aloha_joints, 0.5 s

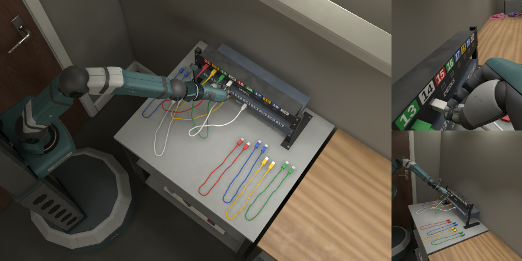R joints 30 35 90 -3 62, 712 -338 1010, 72 20 -66, 26 -97 -1, 0, tips 13 38 124, 17 53 126, 7 44 68. Torso joints 573. Base. Camera 113 -865 2480, 25 30 -92, 75 -66 -1
[0.527, 0.618, 1.569, -0.056, 1.086, 0.00, 0.013, 0.038, 0.124, 0.017, 0.053, 0.126, 0.007, 0.044, 0.068, 0.573, 0.000, 0.000, 0.000]

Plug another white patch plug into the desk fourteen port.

[0.503, 0.651, 1.519, -0.037, 1.089, 0.00, 0.016, 0.044, 0.122, 0.018, 0.046, 0.123, 0.007, 0.044, 0.068, 0.573, 0.000, 0.000, 0.000]
